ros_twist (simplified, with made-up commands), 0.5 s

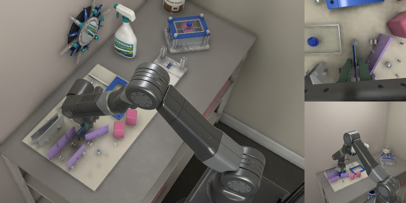R 654 83 68, 0 0 -100, -100 -3 0, 15. Base. Camera 78 642 1445, 26 -49 -83, -82 -57 8

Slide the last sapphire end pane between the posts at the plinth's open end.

twist: {linear: {x: 0.000, y: 0.000, z: 0.000}, angular: {x: 0.00, y: 0.00, z: 0.00}}
gripper: {position: 0.000}
cmd_vel: {linear: {x: 0.000, y: 0.000}, angular: {z: 0.000}}
